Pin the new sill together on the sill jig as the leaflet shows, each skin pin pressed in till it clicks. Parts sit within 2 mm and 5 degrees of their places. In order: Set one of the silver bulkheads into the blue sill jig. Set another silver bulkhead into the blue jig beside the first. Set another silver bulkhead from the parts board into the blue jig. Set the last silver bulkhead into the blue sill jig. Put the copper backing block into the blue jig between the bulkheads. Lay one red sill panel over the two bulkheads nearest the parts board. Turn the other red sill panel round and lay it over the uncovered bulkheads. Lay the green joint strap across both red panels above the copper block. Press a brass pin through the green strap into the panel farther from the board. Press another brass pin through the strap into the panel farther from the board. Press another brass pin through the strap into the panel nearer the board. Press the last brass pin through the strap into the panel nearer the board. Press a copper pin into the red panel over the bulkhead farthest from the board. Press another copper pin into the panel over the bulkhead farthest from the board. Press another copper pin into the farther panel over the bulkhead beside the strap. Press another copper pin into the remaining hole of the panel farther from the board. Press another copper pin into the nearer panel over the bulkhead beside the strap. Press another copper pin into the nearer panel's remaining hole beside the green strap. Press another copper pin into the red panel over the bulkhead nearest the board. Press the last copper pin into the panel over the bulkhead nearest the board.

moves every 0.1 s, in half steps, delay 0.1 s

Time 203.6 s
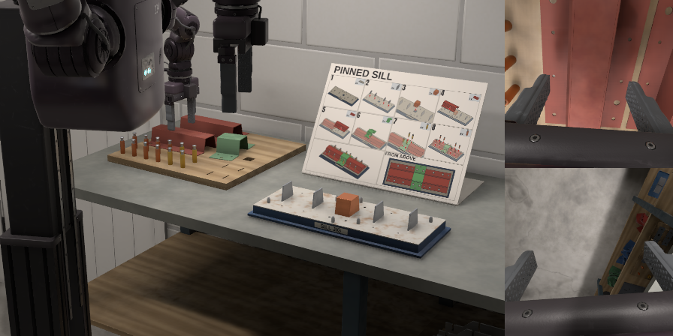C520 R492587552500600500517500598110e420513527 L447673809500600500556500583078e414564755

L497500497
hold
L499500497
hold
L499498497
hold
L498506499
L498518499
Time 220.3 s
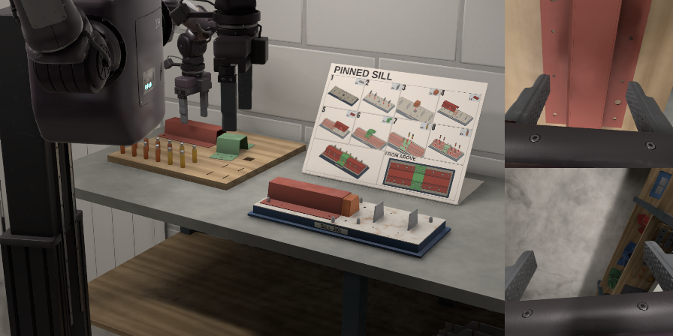C520 R493594553500600500517500598110e420520527 L455674827500600499558501581078e434572761

hold
hold
L496498499
hold
hold
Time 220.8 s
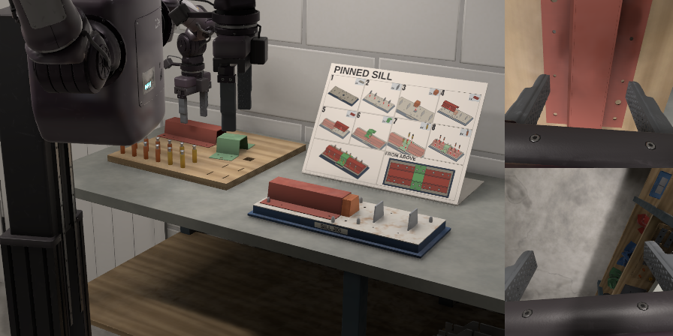C520 R492594552500600500517500598110e420520527 L454674827500600499558500581078e434572761

hold
hold
L498510499
L498524499
L501536498
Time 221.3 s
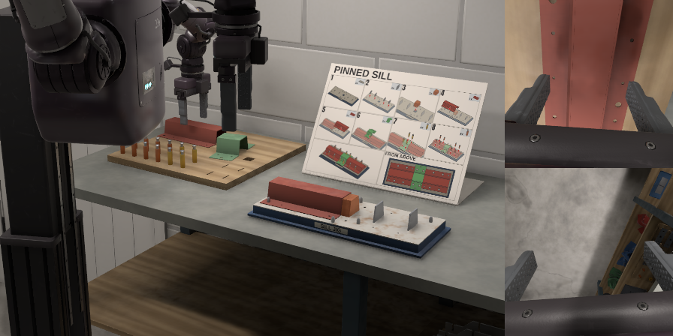C520 R492594552500600500517500598110e420520527 L454676827500600499558501581078e435573761

L498538499
L498528499503500499500
L498514499
L496504499
L497500497500500500500
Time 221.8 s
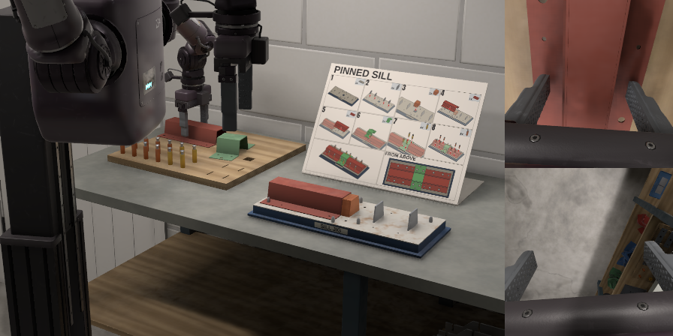C520 R492594552500600500517500598110e420520527 L455683827500600500558499581078e437576762

hold
L499498497500500500460
L498498499500500500460
L498498499500500500460
L499496497500500500460
L499496497500500500460
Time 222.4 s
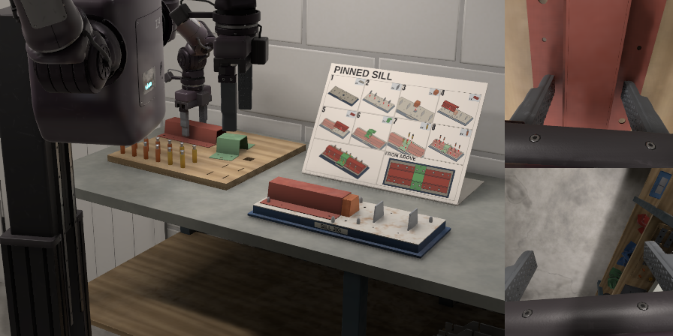C520 R492594552500600500517500598110e420520527 L455684827500600500558500581054e437576762

L496498499500500500490
L496498499500500500490
L497496497500500500490
hold
hold
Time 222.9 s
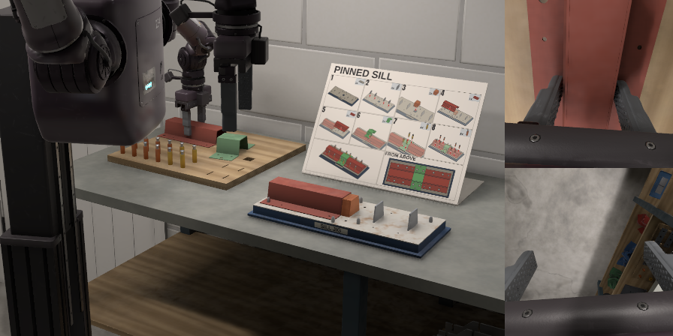C520 R492594552500600500518500598110e420520527 L455684827500600500558500581052e437576762

hold
hold
hold
L498482499
L499464497
L499444491500502500500
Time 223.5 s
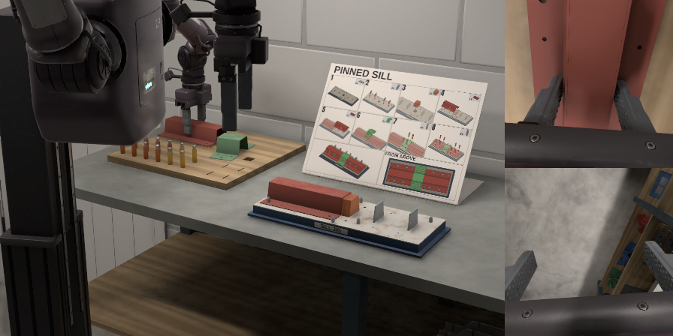C520 R492594553500600500517500598110e420520527 L455680827500600500558500581052e436575761

L502424480501504498500
L514416458501512498500e447456487
L526418435500520500500
L536438417500526500500
L542460404498532499500
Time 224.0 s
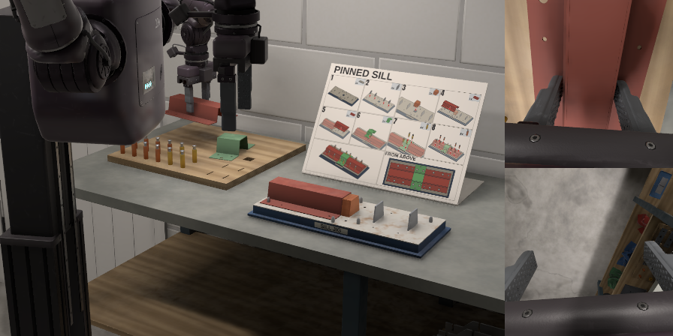C520 R492594552500600500517500598110e420520527 L460661814500600501569500572052e422562757

L548480400499536497500
L548492400499540497500
L550496399498544499500
L548498398500548500500e499496497
L550500399500552500500e501506503
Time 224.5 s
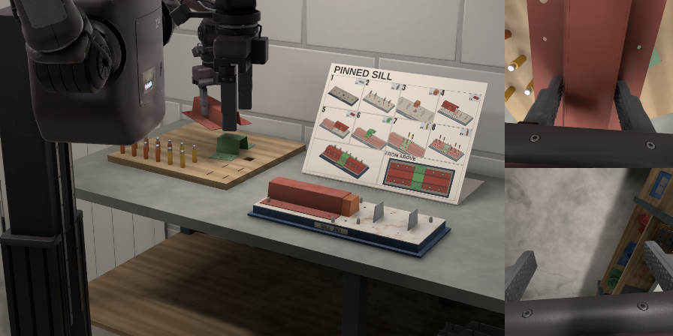C520 R492594553500600500518500598110e420520527 L474660787500600501592500539052e416558754

L551498401498554499500e515504507
L553498402498558499500e526500511
L553498402500560500500e534504513
L555498404500560500500e543510516
L555498404500562500500
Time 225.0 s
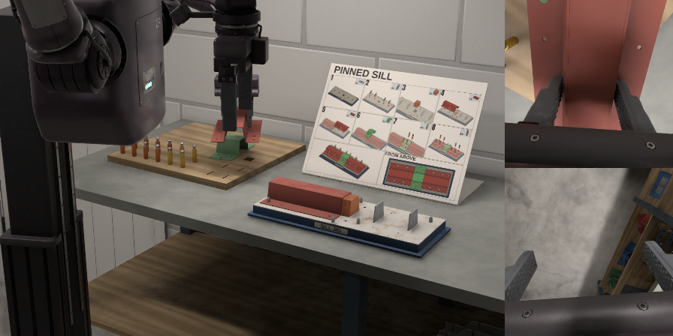C520 R492594552500600500517500598110e420520527 L490661760500600500599500483052e424560757

L556498405500562500500
L558498405498562499500
L560498406498564499500
L560498406501564498500
L560498408501564498500
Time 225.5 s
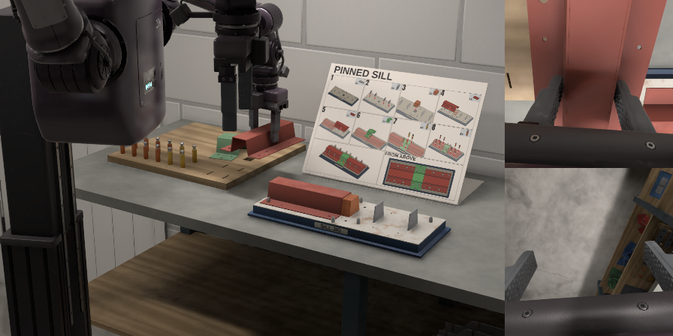C520 R492594552500600500517500598110e420520527 L508662735500600500570500429052e444567761

L562498409500562500500
L563498409500560500500
L565498410499560497500
L561498417499554497500e599536469
L555498423500548500500e595516462
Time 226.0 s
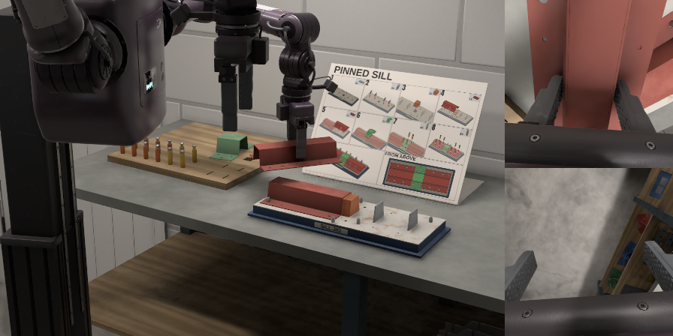C520 R493594552500600500517500598110e420520527 L526663711500600500519500402052e471580757

L558494424501548498500e593502455
L563496417500548500500e596494443
L568496415500546500500e598486431
L570498414501544498500e592472425
Re506498500 L570498414499540497500e582464415
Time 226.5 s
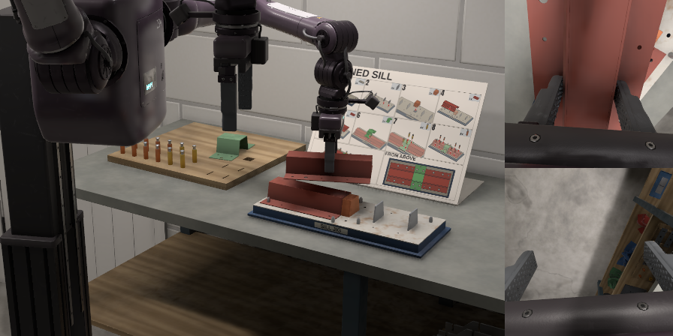C520 R493594552500600500518500598110e419520527 L545664688500600500474500404052e497578741

L571496418499536497500e574458409
Re506498502 L570500420499532497500e568458396
L572504421501526498500e559470391
L564508433501520498500
L552514445498512499500
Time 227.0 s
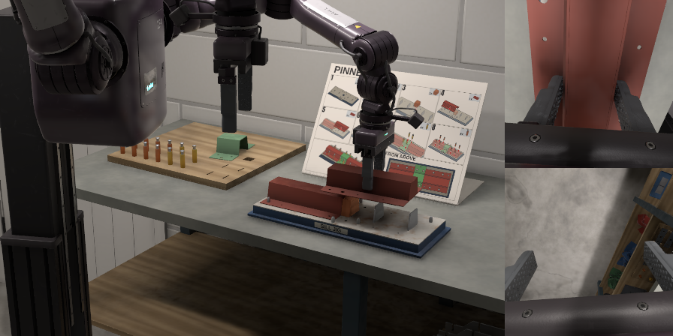C520 R492594552500600500518500598110e419520527 L566666667500600500447500415052e515570715

L529528469500506500500
L508532490
L497528501
L494520504
L495510503
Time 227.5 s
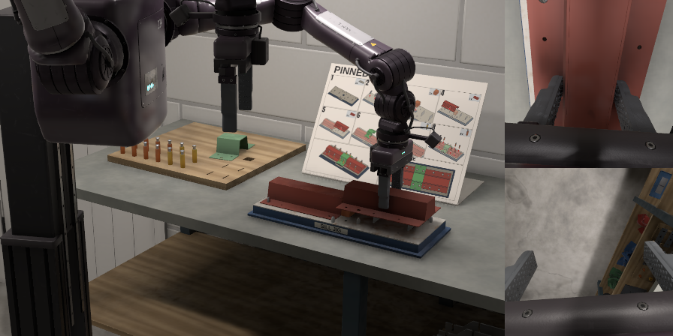C520 R492594552500600500517500598110e419520527 L570674663500600500445500416052e518575707

hold
L498494499
hold
hold
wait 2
L497494503
